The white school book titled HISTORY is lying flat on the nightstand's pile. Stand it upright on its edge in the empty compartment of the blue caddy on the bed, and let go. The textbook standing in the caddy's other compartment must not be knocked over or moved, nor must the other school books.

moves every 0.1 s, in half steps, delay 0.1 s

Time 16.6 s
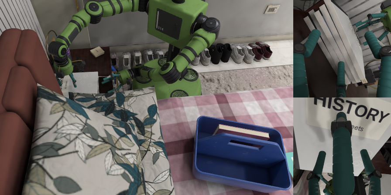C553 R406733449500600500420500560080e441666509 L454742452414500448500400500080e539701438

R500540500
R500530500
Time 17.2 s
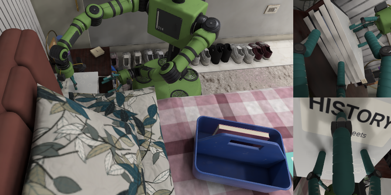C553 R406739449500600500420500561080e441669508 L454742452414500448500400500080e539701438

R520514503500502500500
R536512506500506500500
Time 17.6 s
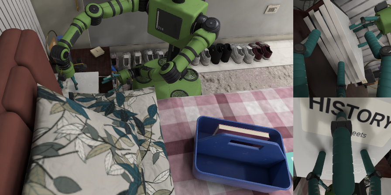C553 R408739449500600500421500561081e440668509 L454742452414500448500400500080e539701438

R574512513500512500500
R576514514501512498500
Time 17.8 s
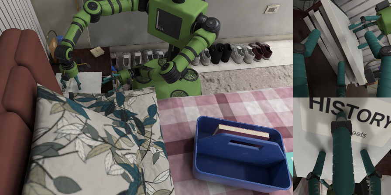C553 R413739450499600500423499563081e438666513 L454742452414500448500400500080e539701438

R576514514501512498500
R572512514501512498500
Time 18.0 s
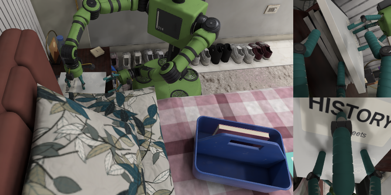C553 R418739450499600500425499566081e437664516 L454742452414500448500400500080e539701438

R555512510
hold
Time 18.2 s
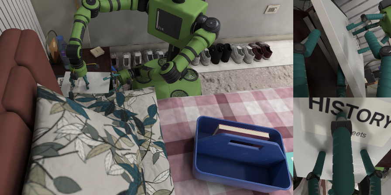C553 R424739451499600500427500568081e436663517 L454742452414500448500400500080e539701438

hold
hold
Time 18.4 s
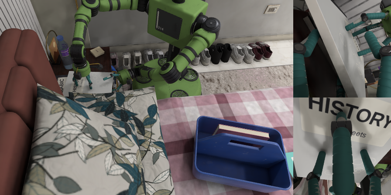C553 R427739452499600500428500570081e436662518 L454742452414500448500400500080e539701438

hold
R500502500500500500500
hold
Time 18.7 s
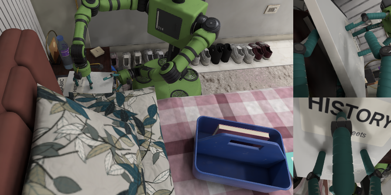C553 R427739452499600500428500570081e436662518 L454742452414500448500400500080e539701438

hold
hold
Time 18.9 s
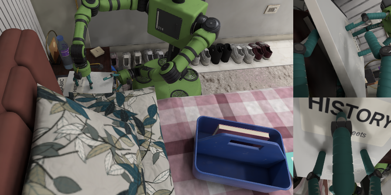C553 R427739452500600500428500570080e436662518 L454742452414500448500400500080e539701438

R500500500500500500500
hold
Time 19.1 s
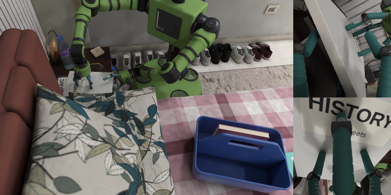C553 R427739452500600500428500570080e436662518 L454742452414500448500400500080e539701438

hold
hold
R500500500500500500505 L500506500499500502460
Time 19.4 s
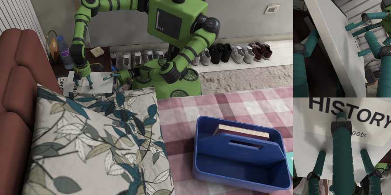C553 R427739452500600500428500570080e436662518 L454742452414500448500400500080e539701438

L500510500499500502460e507518504
L500510500499500502460
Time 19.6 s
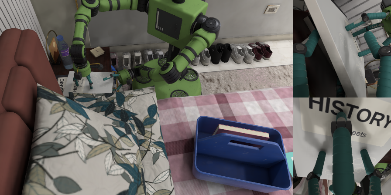C553 R427739452500600500428500570084e436662518 L454742452414500448500400500072e539701438

L500506500500500500460
R500500500 L500502500500500500460
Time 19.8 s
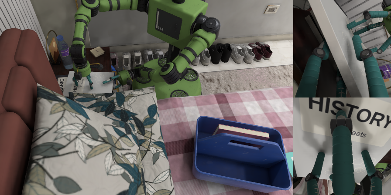C553 R427739452500600500428500570085e436662518 L454743452414499448500400500034e540703439

R500496500
R499470502497500501500
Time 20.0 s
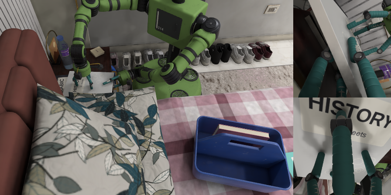C553 R427739452500600500428500570085e436662518 L454743452414499448500400500023e540703439

R498438503496500502500
R493408500490500508500
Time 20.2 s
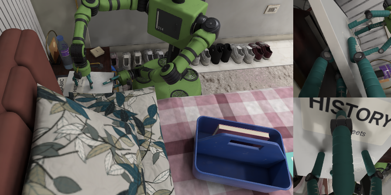C553 R427737452499600500428500570085e436661519 L454743452414499448501400500023e540703439

R488394497486500510500
R482388496482500515500e497442543
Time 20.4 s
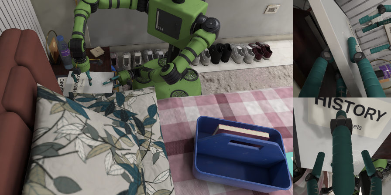C553 R427729452497600497428500570085e435658521 L454743452414499448500400500023e540703439

R479386496481500516500
R479384496479500515500
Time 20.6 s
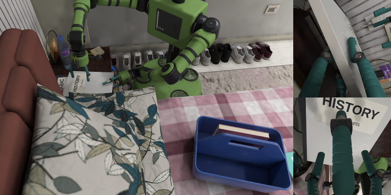C553 R425720451493599492428501570085e435654524 L454743452414499448501400500023e540703439

R479390496481500516500
R483420497485500512500
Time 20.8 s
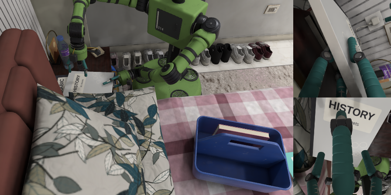C553 R424711451489598486428502570085e435649528 L454743452414499448501400500023e540703439

R490454496
R497484498
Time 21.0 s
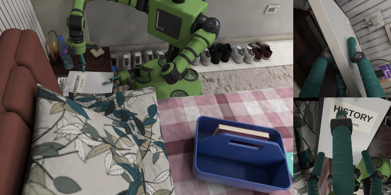C553 R422704451485597481428502569085e435647531 L454743452414499448500400500023e540703439

hold
hold
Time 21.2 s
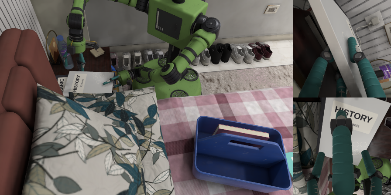C553 R422703451485597481428502569085e435646531 L454743452414499448501400500023e540703439

hold
R500498500 L500498500
R500490500e502484501 L500490500e500490500
R500476500e502470501 L500474500e500476500
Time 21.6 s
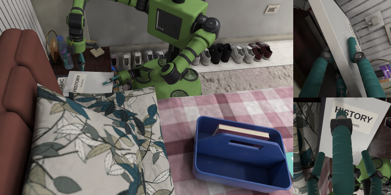C553 R422703451485597481428502569085e435646531 L454743452414499448500400500023e540703439

R500458500e501454498 L500456500e500458500
R502442501e500446500 L500438500e501444498
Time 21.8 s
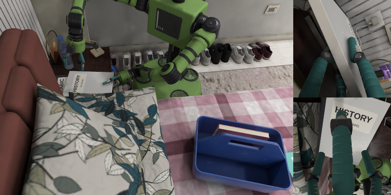C553 R422701451485597481428502569085e435644531 L454743452414500448499400500022e540702439

R502430501e500438500 L500424500e499436497
R502430501e500436500 L500424500500500504500e499436497
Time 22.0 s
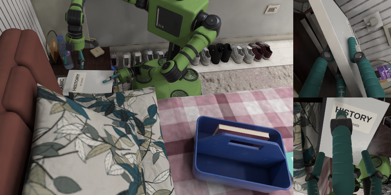C553 R422697451485597481428502569085e435640531 L454738452414501448499400500022e540697438

R500434500e500438500 L498428499e501438498
R500440500e501440498 L498436499499500506500e499442502
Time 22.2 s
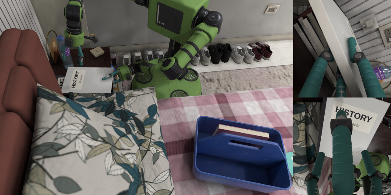C553 R422691451485597481428502569085e435635532 L454732452414501448499400500022e540692438

R500442500e500442500 L500440500e499444502
R500444500e500444500 L500440500e499446502
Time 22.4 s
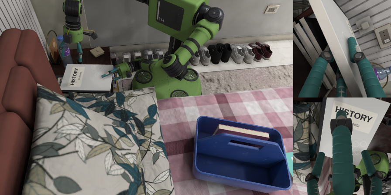C553 R422686451485597481428502569085e435630531 L453727452414501448499400500022e540687438

R500442500e500444500 L500440500e500446500
R502446501e500446500 L500442500e500448500
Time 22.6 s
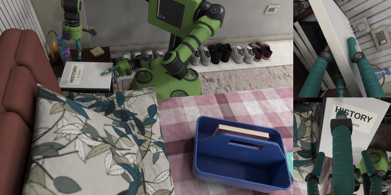C553 R422682451485597481428502569085e435625531 L454723452414500449500400499022e540683438

R502448501e500448500 L499438497e499446502
R503448502e500448500 L500438500e499444502
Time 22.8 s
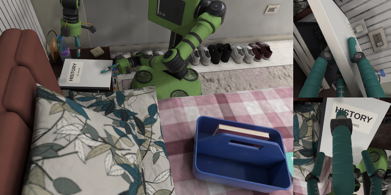C553 R422677450485597481428502569085e435621531 L454719452415501448501400496022e540679438

R502446501e500446500 L500434500e498440499
R502446501e500446500 L500438500e498442499
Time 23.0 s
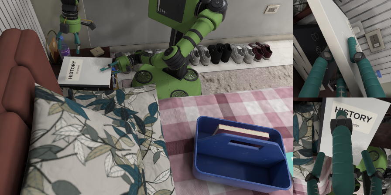C553 R422673451485597481428502569085e435617531 L454714452415501448501400497022e540675438

R501448503e500448500 L500442500e499446502
R502456501e497450501 L500452500e500450504
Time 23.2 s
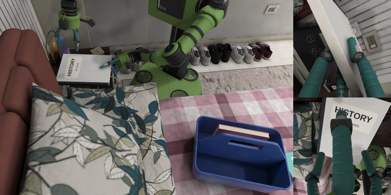C553 R422669451485597481428502569085e435612531 L454710452414501448501400497022e540670438

R502470501e497462501 L500468500e499466509
hold
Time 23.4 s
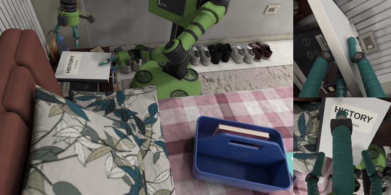C553 R422665451485597481428502569085e435608531 L453705452414499448501400500023e540665438

L502498501
hold
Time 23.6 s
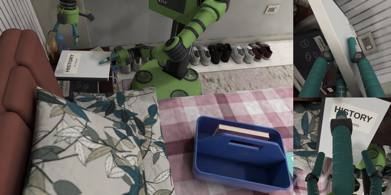C553 R422663451485597481428502569085e435606531 L453703452414499448501400501022e540663439

R500496500
hold
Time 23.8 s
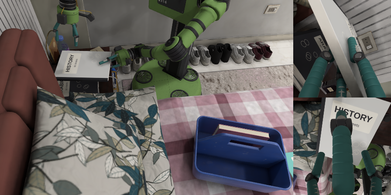C553 R422664451485597481428502569085e435606531 L453704452414499448500400500022e540663439

hold
L513466494502498501500
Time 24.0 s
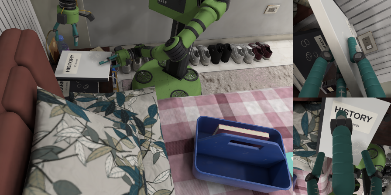C553 R422663451485597481428502569085e435606531 L454704452414500449500400500022e540663439

L528436485502496497500
L547402470505490491500e524432438
